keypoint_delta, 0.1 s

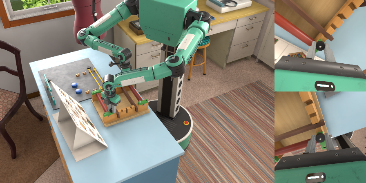R -77 1157 1465, 0 100 0, -27 0 96, 27. L -150 1157 1186, 1 100 0, 82 -1 -57, 25. Base. Camera 1267, 0 65 76, 100 0 0

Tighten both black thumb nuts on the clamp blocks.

R502500501480500506519500493 L500500498482500494519500509 B500500500
